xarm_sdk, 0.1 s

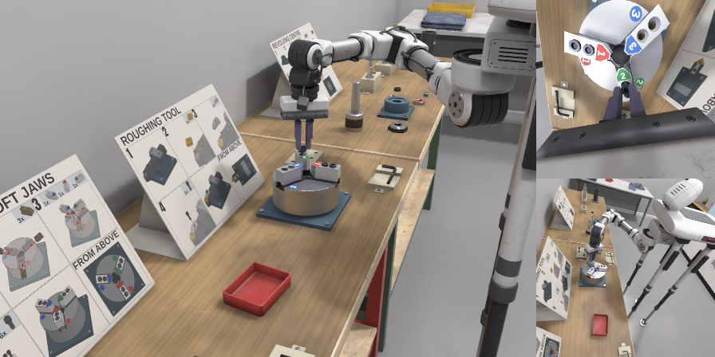R 628 72 152, 0 0 -100, 85 52 0, 13. Base. Camera 165 1300 688, 37 -82 -43, -91 -41 -1
arm.set_servo_cartesian([627.6, 71.9, 151.9, 179.7, -0.2, 121.6])
arm.set_gripper_position(104)
base.move(0.0, 0.0, 0.0)

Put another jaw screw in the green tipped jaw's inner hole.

arm.set_servo_cartesian([628.4, 72.4, 149.9, 179.7, -0.2, 121.6])
arm.set_gripper_position(3)
base.move(-0.2, 0.2, 0.0)
